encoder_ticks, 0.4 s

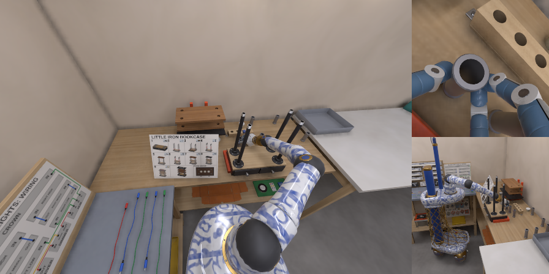R joints 58 84 53 71 -18 16 29, 721 -212 831, 70 28 -66, 36 -93 -1, 17, tips 0 -38 146, 6 2 147, -5 1 147. Torso joints 582. Base. Head -6 46. Camera 21 143 1608, 69 -7 -72, -10 -100 0
2713,3003,2654,2856,1839,2234,2378,17,0,-38,146,6,2,147,-5,1,147,582,0,0,2048,1983,2568

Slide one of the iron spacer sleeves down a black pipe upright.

2713,3000,2654,2858,1840,2234,2380,25,0,-23,142,-16,-9,132,16,-10,132,583,0,0,2048,1982,2568
